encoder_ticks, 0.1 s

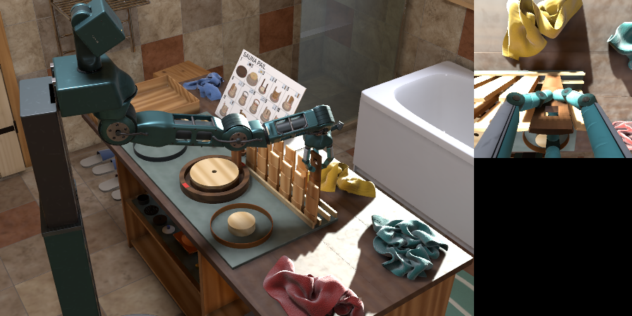R joints 6 71 30 41 -90 101, 707 13 1008, 7 1 -100, -24 -97 -3, 8, tips 0 -9 149, 7 4 150, -16 9 153. Torso joints 664. Base. Camera -20 -1516 2184, 23 79 -56, 96 -29 -1
2112,2855,2389,2511,1024,3199,8,0,-9,149,7,4,150,-16,9,153,664,0,0,2048

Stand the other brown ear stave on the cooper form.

2112,2857,2387,2511,1026,3198,0,0,-2,145,-6,-4,141,5,-3,141,664,0,0,2048
